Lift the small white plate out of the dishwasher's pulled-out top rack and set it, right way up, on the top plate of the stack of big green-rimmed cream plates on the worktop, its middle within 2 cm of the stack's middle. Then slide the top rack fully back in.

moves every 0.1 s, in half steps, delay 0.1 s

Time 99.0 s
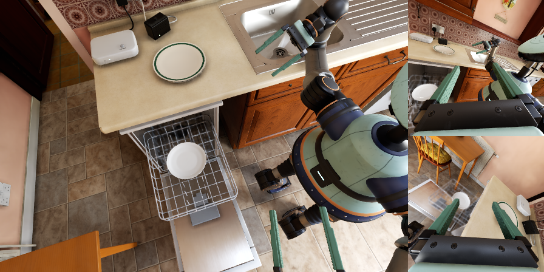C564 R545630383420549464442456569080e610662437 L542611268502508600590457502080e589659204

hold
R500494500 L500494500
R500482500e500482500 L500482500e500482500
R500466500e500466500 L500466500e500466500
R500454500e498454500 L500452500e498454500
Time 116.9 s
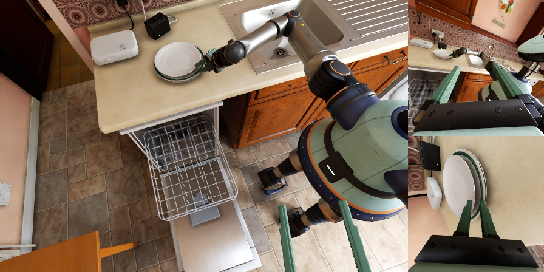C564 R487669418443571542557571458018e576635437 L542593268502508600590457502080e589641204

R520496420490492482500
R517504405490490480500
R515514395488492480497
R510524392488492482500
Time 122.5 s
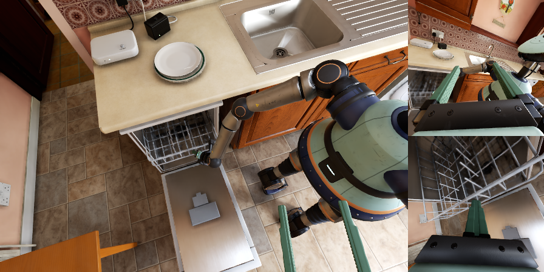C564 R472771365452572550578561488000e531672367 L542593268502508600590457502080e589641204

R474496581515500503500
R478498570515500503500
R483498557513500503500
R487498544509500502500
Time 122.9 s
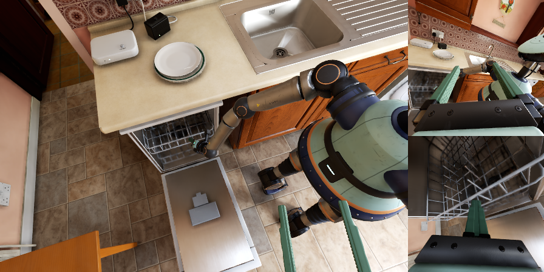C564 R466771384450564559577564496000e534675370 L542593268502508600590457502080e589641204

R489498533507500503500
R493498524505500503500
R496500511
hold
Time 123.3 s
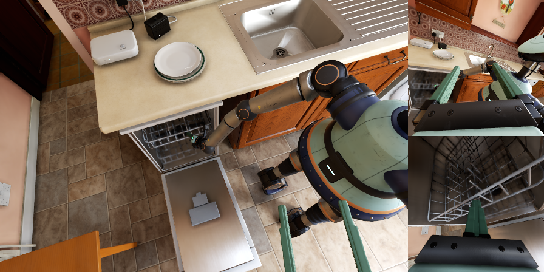C564 R464770391449559562575566499000e536678369 L542593268502508600590457502080e589641204

hold
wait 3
R500502498
hold
hold
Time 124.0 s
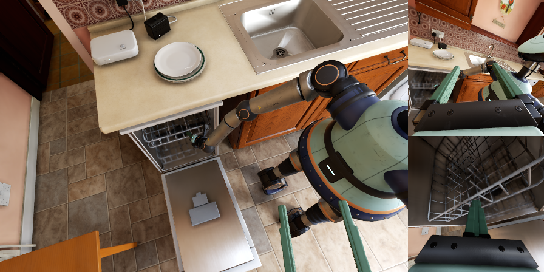C564 R464770392449559562575566499000e536679369 L542593268502508600590457502080e589641204

hold
hold
R500500498e505506503
Re509510506
hold
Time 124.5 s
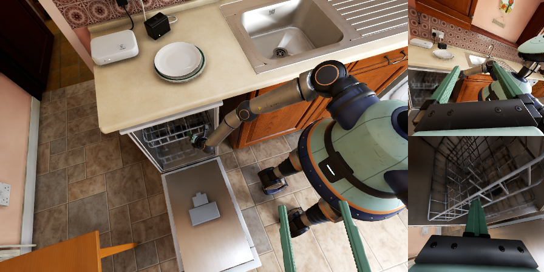C564 R464771391449559562575566499000e537679369 L542593268502508600590457502080e589641204

Re508510509
Re512514510
hold
Re509510506
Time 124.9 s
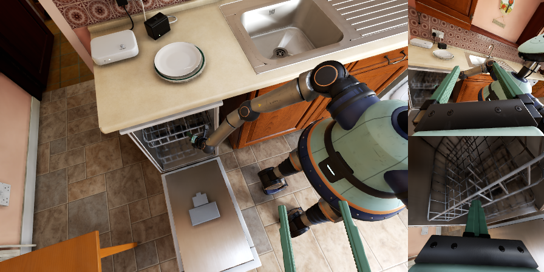C564 R464771392449559562575566499000e539682371 L542593268502508600590457502080e589641204

hold
R500500500e511512504
Re513514503
hold
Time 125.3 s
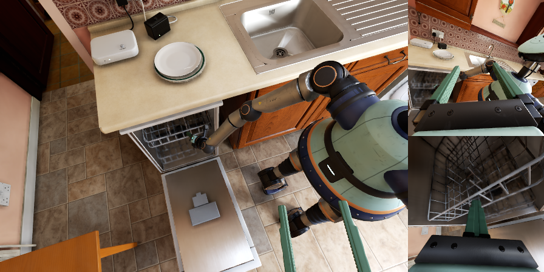C564 R464770392449559562575566499000e541684372 L542593268502508600590457502080e589641204

Re510512500
hold
Re512512498
R496498503
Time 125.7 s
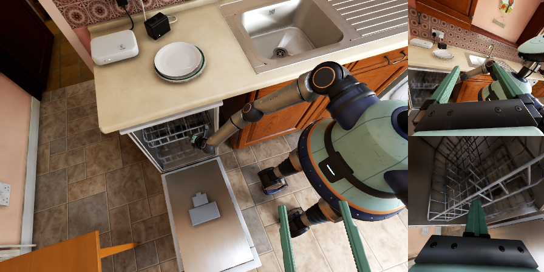C564 R464771392449559562575566499000e543686372 L542593267502508600590457502080e589641204

R498500509
R497500513
R497500513
R497500513
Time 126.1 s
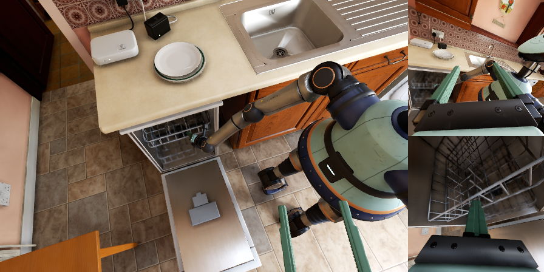C564 R463770393449559562575566499000e544687372 L542593267502508600590457502080e589641204

R496500511
R498500511
R498500511
R496500511
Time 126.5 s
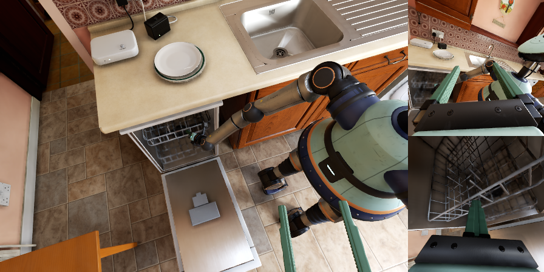C564 R463770395449559562575566499000e544686372 L542593268502508600590457502080e589641204

R497500513
R495500517
R500502500
hold
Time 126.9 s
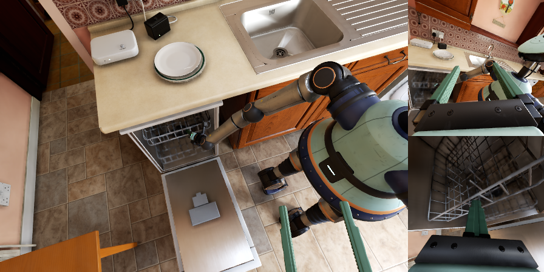C564 R462770396449560562575566499000e544686372 L543593267502507600591458501080e589641204

hold
hold
R498498500
hold
R501498496500500500510
